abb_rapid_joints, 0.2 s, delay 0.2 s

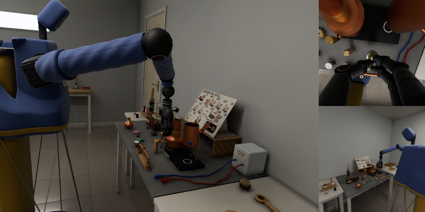R joints 111 37 -120 110 -68 9 -113, 726 -205 192, 1 0 -100, 7 -100 0, 0, tips 0 -10 176, 15 11 178, -15 5 177. Torso joints 724. Base. Camera 252 -1334 656, 34 91 -23, 94 -34 7
MoveAbsJ [111.2,37.1,-120.2,110.4,-68.4,9.1,-113.3], vmax, fine, tool0;
g_MoveTo 0.0;
Set_thumb [0.0,-10.3,176.0];
Set_index [15.2,11.2,178.0];
Set_middle [-15.2,5.4,176.8];
Set_torso [724.0];
Set_base [0.0,0.0,0.0];

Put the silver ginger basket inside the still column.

MoveAbsJ [116.1,32.0,-117.9,105.0,-72.0,16.2,-118.9], vmax, fine, tool0;
Set_thumb [0.0,-5.7,174.2];
Set_index [15.2,6.3,176.3];
Set_middle [-15.2,4.2,176.7];
Set_base [0.0,-0.2,0.0];
